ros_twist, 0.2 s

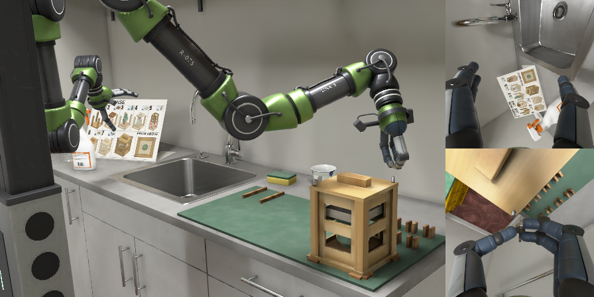R 555 -574 230, 12 -8 -99, 70 72 3, 5, tips 0 -13 129, 12 11 131, -12 8 131. L 461 479 292, 82 16 -54, -57 18 -80, 126, tips 0 75 145, 12 -74 147, -12 -74 147. Base. Camera -474 -1132 559, 64 73 -23, 74 -67 -5

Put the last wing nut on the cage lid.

right_twist: {linear: {x: -0.023, y: 0.000, z: -0.016}, angular: {x: 0.02, y: 0.04, z: 0.00}}
right_gripper: {position: 0.000}
right_thumb: {thumb_x: 0.000, thumb_y: 0.000, thumb_z: 0.000}
right_index: {index_x: 0.000, index_y: 0.000, index_z: 0.000}
right_middle: {middle_x: 0.000, middle_y: 0.000, middle_z: 0.000}
left_twist: {linear: {x: 0.000, y: 0.000, z: 0.000}, angular: {x: 0.00, y: 0.00, z: 0.00}}
left_gripper: {position: 0.126}
left_thumb: {thumb_x: 0.000, thumb_y: 0.000, thumb_z: 0.000}
left_index: {index_x: 0.000, index_y: 0.000, index_z: 0.000}
left_middle: {middle_x: 0.000, middle_y: 0.000, middle_z: 0.000}
cmd_vel: {linear: {x: 0.000, y: 0.000}, angular: {z: 0.00}}
